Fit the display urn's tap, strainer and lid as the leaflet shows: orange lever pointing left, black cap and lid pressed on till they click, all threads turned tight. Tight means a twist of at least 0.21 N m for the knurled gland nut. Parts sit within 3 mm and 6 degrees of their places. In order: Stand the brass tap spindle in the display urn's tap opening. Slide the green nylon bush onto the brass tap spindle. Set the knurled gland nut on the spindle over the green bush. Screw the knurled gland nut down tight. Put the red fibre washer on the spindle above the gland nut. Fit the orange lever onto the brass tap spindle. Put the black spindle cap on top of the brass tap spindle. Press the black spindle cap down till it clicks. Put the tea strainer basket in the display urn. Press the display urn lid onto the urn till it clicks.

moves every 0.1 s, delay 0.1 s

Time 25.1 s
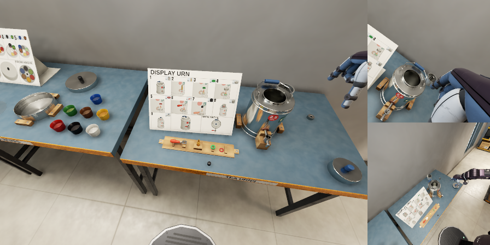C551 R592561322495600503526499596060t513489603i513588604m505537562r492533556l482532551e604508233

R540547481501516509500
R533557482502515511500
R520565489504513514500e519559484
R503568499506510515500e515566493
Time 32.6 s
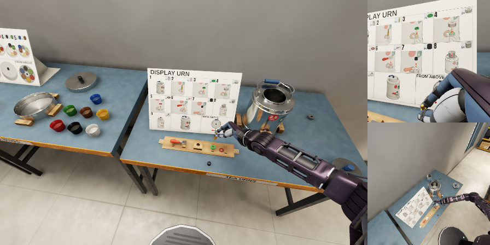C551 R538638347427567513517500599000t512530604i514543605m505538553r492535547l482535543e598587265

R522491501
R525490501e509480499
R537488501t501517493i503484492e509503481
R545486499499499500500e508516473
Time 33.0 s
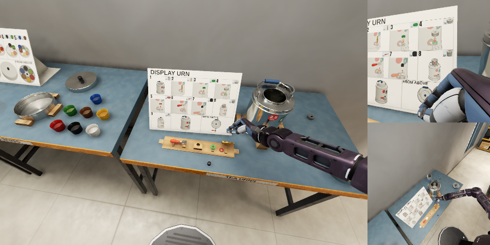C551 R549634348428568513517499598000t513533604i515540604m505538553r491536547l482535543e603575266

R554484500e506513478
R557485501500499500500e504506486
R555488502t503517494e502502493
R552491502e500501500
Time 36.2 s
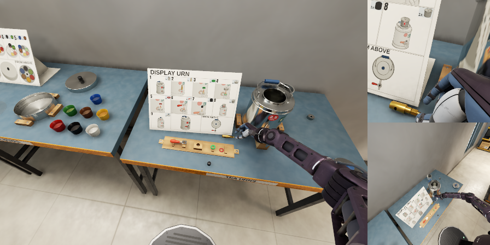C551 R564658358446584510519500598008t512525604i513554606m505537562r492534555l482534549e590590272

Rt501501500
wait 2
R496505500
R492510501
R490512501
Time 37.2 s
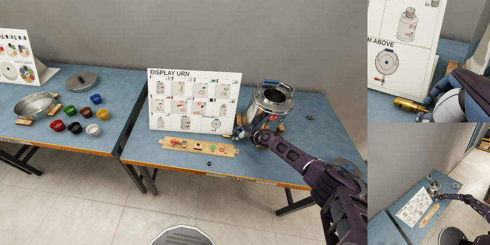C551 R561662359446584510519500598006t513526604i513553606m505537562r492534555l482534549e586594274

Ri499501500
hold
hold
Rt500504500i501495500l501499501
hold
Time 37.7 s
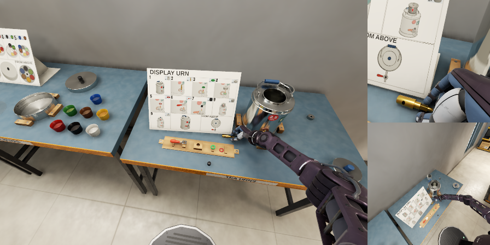C551 R560664359446584510519500598006t513526604i513553606m505537562r492534555l482534549e585595274

Rt500504500i501495500
Rt499504500i500495500
Rt499499500i500494500
Rt500504499i501495498
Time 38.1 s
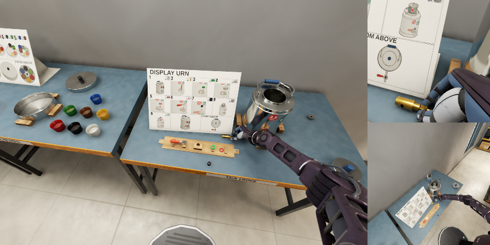C551 R560664359446584510519500598000t513530605i513548606m505537562r492534555l482533550e585595274

Rt501512496i502488495m500500498r500500498l500500499
Rt502521491i503483491m500500497l500500498
Rt503522491i504482491r500500497
Ri503481491m500500497l501500498
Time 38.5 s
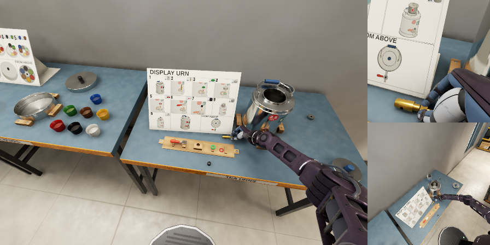C551 R560664359446584510519500598000t512531604i515546605m505537560r492534554l482533548e585595274

Rr500500498l501501498
Rm500500497r500500498
Rr500500498l500500498
R499498499500500499500
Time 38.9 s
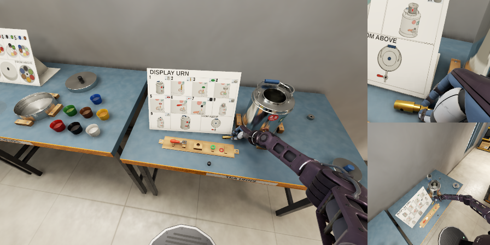C551 R560664359446584510519500598000t511531604i514546605m505537557r492534551l483534546e585595274

R498493499500499496500t505520492m500500498r500500498l500500498
R497486499499497492500
R497480497499495488500
R497476495498494485500m500500498r500501498l500501499e516468507
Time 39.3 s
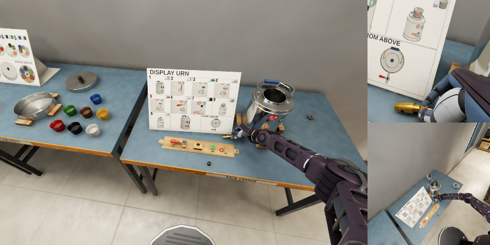C551 R559661359453588508516500599000t512531604i514546605m505537555r492534549l482534544e587590276

R496474493498494484500e514478500
R496474493498495483500
R497478494499495486500
R498484496499496490500
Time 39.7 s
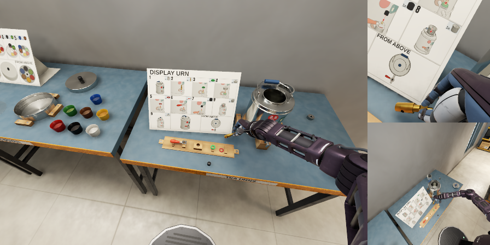C551 R559651356473596503508499600000t512531604i514546605m505537553r492534548l482535543e593580277

R498491498499498495500m500501499r499501500l500501499
hold
hold
hold
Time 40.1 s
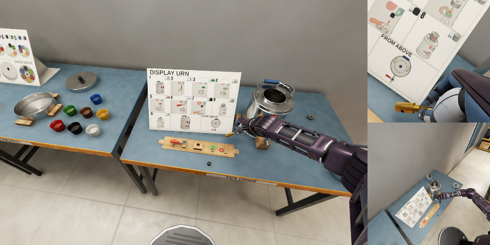C551 R559648356479598501506500600000t512531604i514546605m505538553r491535547l482535543e594577277

hold
Rt506520492r500501499
R498500499
hold
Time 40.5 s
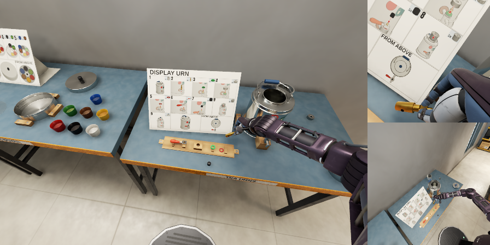C551 R559648356479598501505500600000t513531604i514546605m505538552r491536547l482536542e594577277

hold
Rt502520491
hold
Rt500520491
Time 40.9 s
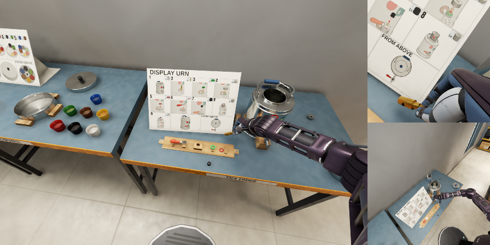C551 R559649356479598501505500600000t516532604i514546605m505538552r491536547l482536542e594577277

R501498499501498498500
R503496498502495496500
R505493497504491494500t499519492
R508490495505487492500
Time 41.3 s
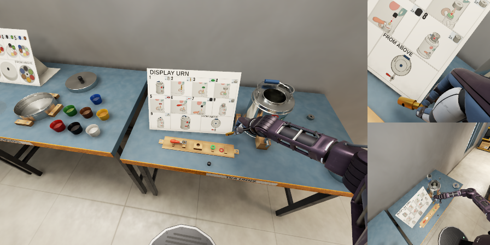C551 R560648355482598502501498600000t516532604i514546606m505538552r491536547l482536542e595577277

R509488495506485491500
R510488495507484491500
R510488495507483490500
R511488495506484490500
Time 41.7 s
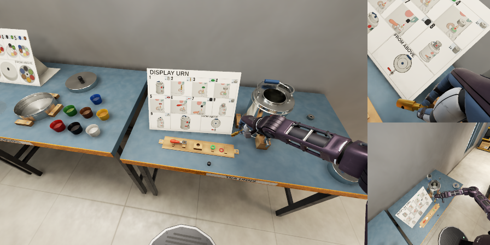C551 R564644354494599509479490597000t514532604i514546606m505538552r491536547l482536542e598573274

R510488495506484490500
R509489495506484490500
R509489495507484490500e507480497
R509489495506484491500e505479500
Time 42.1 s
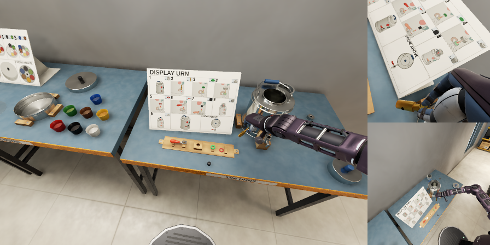C551 R569639352505598517456487589000t513532604i514546606m505538552r491536547l482536542e602567272

R509490495506484491500e504479500
R509490495506484490500e503477500
R508491495507484490500e501475502
R508491495507484490500
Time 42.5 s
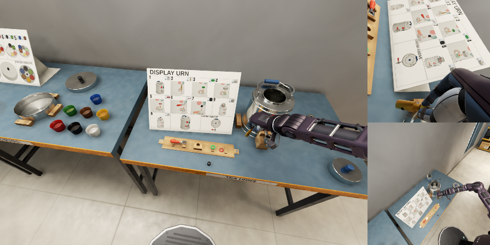C551 R574635351513595528435487575000t513532604i514546606m505538552r491536547l482536542e604559272

R508492495506484490500
R508492495506484490500
R507492496506484490500
R507493495506484490500
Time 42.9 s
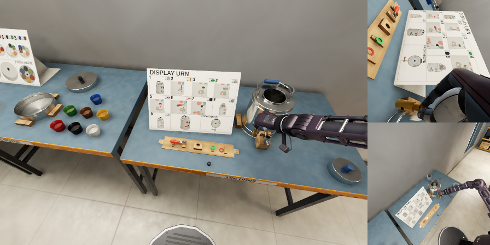C551 R578632350518589541418490557000t513532604i514546606m505538552r491536547l482536542e602549274

R509492495506484490500
R514490494507484490500
R518488493507484490500
R520489492506484490500
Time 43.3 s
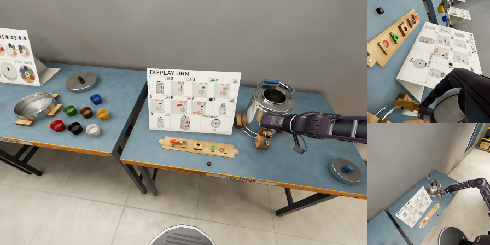C551 R583628349519582553407498536000t513532604i514546606m505538552r491536547l482536542e603545273

R519493492506484490500e509502485
R516497494506484490500e508507487
R511502495505487492500
R508506497503492495500
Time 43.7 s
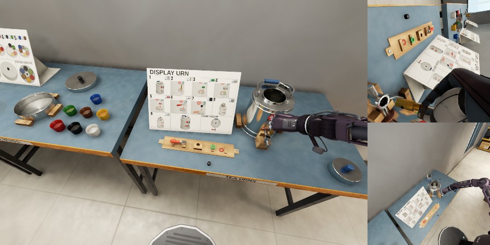C551 R590626346517575564402509515000t513532604i514546606m505538552r491536547l482536542e607545267

R505508497502496497500
hold
hold
hold
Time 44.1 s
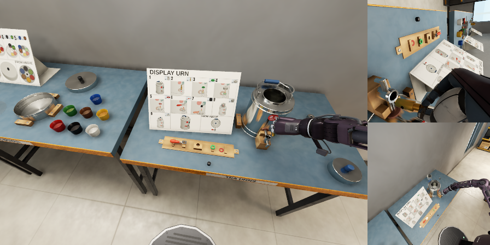C551 R592628346516573567401512510000t513532604i514546606m505538552r491536547l482536542e608548266

hold
hold
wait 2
R499500499502500503500e505511493
R499502499505500507500
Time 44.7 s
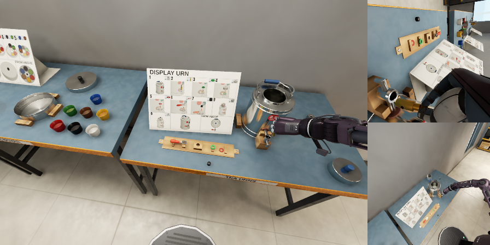C551 R592628346516573567401512510000t513532604i514546606m505538552r491536547l482536542e608548266

R501504497507500510500
R501504497509500512500t504519491
R500503497508500510500
R500502498506500507500
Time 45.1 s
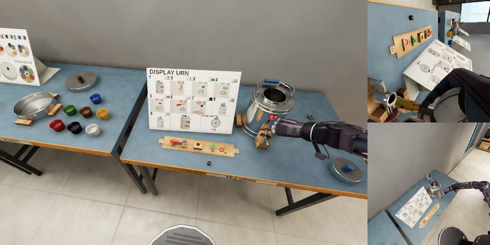C551 R592629345507568573401499511000t513532604i514546606m505538552r491536547l482536542e610557261

R499500499503500504500
hold
R499499500501500500500t502519492
hold
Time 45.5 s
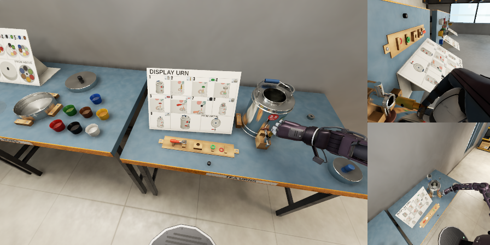C551 R592629345502565576401491511000t514532604i514546606m505538552r491536547l482536542e610560259

hold
hold
R499502500
R500504500
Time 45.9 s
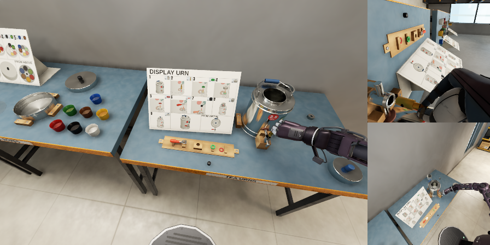C551 R592629345503564577401492510000t514532604i514546606m505538552r491536547l482536542e610561259

R500505500
R501504500
R500502500t501519492i504479490
hold
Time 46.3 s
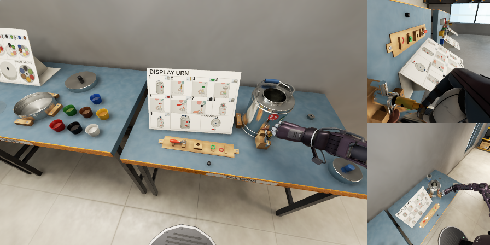C551 R593631345503564577401492510000t514532604i514546606m505538552r491536547l482536542e610562260

hold
R498502500
R498505500
R499506500500497499500
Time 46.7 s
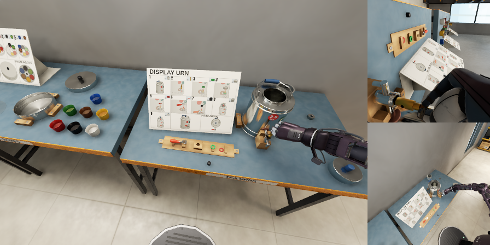C551 R593632346503564577401492510000t513531604i514546605m505538552r491536547l482536542e609563260

R499505499501494499500
R499506498502490498500
R499508498503487497500
R499507498503488497500
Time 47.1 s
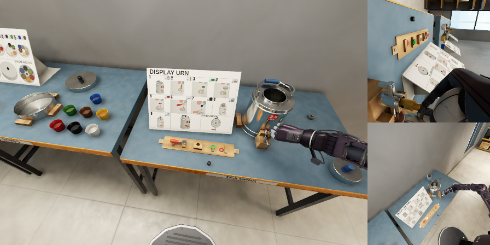C551 R593635345497563578400493502000t513531604i514546605m505538552r491536547l482536542e608565263

R499507499502491498500
R499508499501495498500
R499509499
R499506499
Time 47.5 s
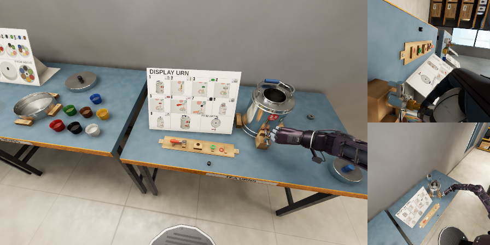C551 R592638345489561579401496489000t513532604i514546605m505538552r491536547l482536542e605569266

R499502499500500500500
hold
hold
R499499499t501515494i503484493
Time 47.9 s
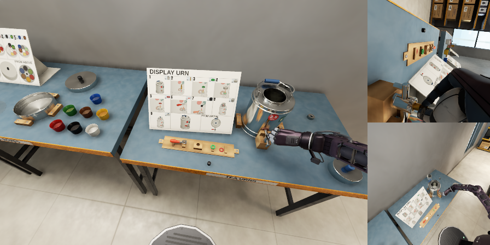C551 R592640345489561579401497488000t513532604i514546605m505538552r491536547l482536542e604570267

Rt500505498i501494498
Rt500499500i500501500
R499498498t500497500i499503500
R500494493t500495500i499505500
R503490488t500491500i499509499m500499504r500499503l500499503
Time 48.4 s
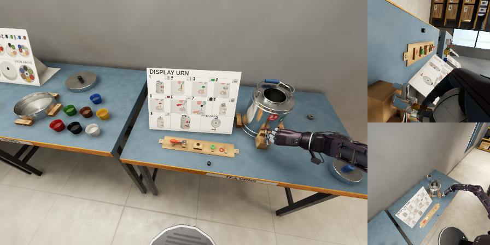C551 R592640345489561579401497488002t513529604i513549606m505538552r491536547l482536542e604570267

R508489484t500494500m500498506l501497503
R514489483i500504500m500499504r500498506l500499503
R515491486m500498504r500500504l501498503
R512493490m500499503r500500503l500499504
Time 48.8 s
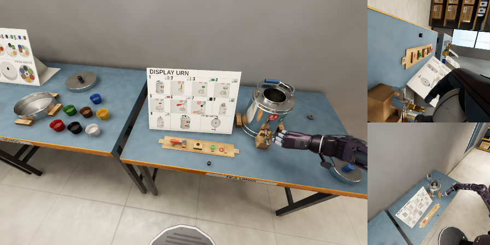C551 R597636339489561579401497489012t513522604i513557605m506536558r491534552l482534546e608566261

R506496495r500500502
R502498498m500500502r500500502l500500502
hold
Rm500501501r500500501
Rr500499501
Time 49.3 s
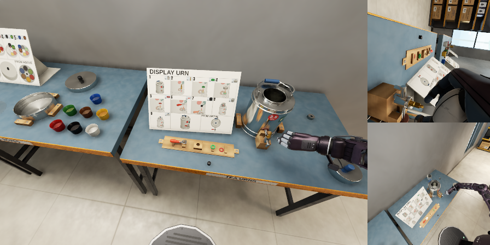C551 R600634337489561579401497489011t513522604i513557605m506535561r491534555l482532550e610565259

R496500499498502501500t500488501i500513500m500501501
R491500499493506502500t500482501i500518500
R486500499488512504500
R481500498482517506500
R477501497479520508500
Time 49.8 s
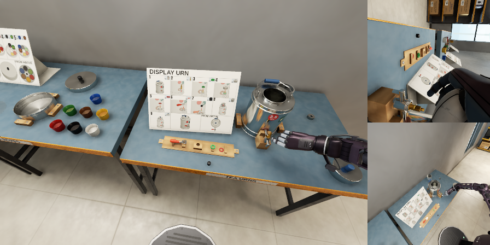C551 R597635337493567574400493497035t513507605i513572606m506536562r491534556l482532550e610563258

R473501498479522509500
R471502499480524510500
R471503499481525510500
R473504498482526510500
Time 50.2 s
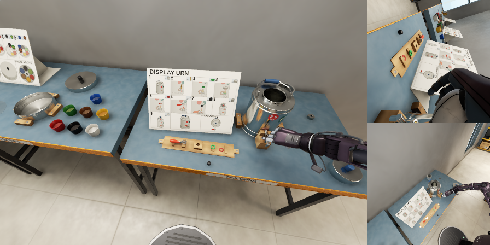C551 R587636335503585552406485530039t513504605i513574605m506536562r491534556l482532550e611557259

R474504499484527510500
R474505500486528512500
R474506500488528512500
R474507500490528513500
